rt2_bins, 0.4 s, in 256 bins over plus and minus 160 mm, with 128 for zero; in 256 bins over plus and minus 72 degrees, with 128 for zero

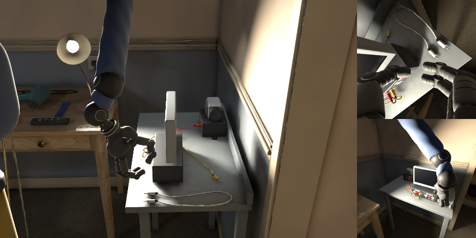R -248 -593 81, -34 -42 -84, 12 87 -48, 23, tips 0 -24 159, 15 22 160, -15 22 160. Base. Camera -954 124 787, 55 -70 -46, -79 -62 0

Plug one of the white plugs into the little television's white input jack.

0 110 150 124 150 129 159 216 128 128 128 128 128 128 128 128 128 128 128 128
